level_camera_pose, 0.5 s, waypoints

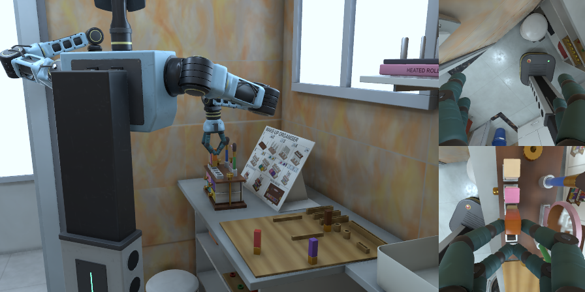R -22 357 1532, 3 100 2, 98 -4 22, 14, tips 18 -14 131, 19 16 131, -19 7 130, -19 -4 130. L -497 117 1588, 0 100 0, 93 0 -36, 112, tips 19 66 131, 19 -66 131, -19 -66 131, -19 66 131. Base. Camera 568, 0 21 98, 100 1 0
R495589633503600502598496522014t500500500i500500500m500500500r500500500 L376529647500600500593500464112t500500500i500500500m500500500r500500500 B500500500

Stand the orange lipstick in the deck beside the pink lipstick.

R495592633500600502597499522000t500508497i500487495m500489495r500512494
